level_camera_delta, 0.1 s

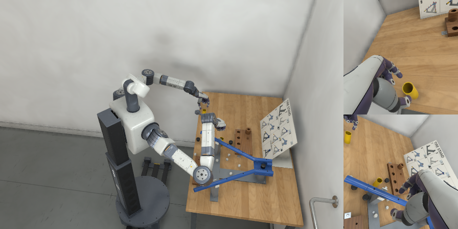R 241 1341 1223, 0 100 0, 72 0 70, 23, tips 15 20 124, 15 73 125, 7 43 74, -10 40 66, -21 39 59. L 211 1524 1650, 9 97 -24, -94 0 -35, 28, tips 15 -17 124, 15 -76 125, 6 -44 75, -10 -40 66, -21 -39 60. Base. Camera 2425, -2 70 72, 100 3 0

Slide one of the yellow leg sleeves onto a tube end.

R500500500500500500501t500500500i501501500m500500500r500500500l500500500 L500506500500500500501t500500500i500500500m500500501r500500500l500500500 B500500500
